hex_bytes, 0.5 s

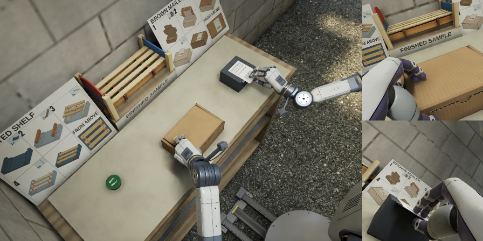R 258 975 786, -65 50 57, -38 -87 33, 6, tips 15 35 124, 24 55 126, 6 56 125, -10 40 66, -22 39 60. L -16 963 452, 13 89 45, 74 21 -63, 71, tips 15 -4 124, 23 -89 125, 7 -91 125, -10 -40 66, -21 -39 59. Camera 1077, -5 86 51, 100 6 0

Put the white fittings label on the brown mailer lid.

800801801800800800FEF7FB84780380381F7F880181A7FE8008008008008008007DB80B8508008008004538008008008008008007FE81180F800800800800800800
